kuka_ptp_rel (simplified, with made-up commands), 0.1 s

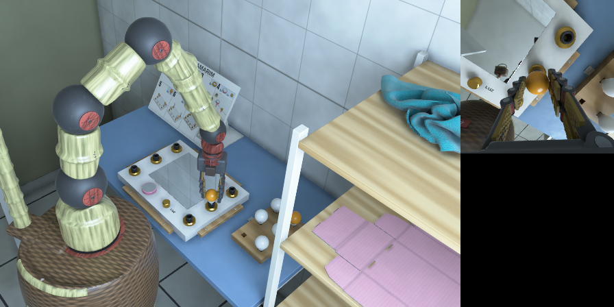R joints 27 7 42 107 1 23 136, 417 -198 101, 1 0 -100, 28 -96 0, 43. Torso joints 296. Base. Camera -646 -665 1307, 70 27 -66, 40 -92 5

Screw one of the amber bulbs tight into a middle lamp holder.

PTP_REL {A1 -0.02, A2 0.03, A3 -0.01, A4 -0.03, A5 -0.03, A6 0.01, A7 0.05}
GRIP(64.0)
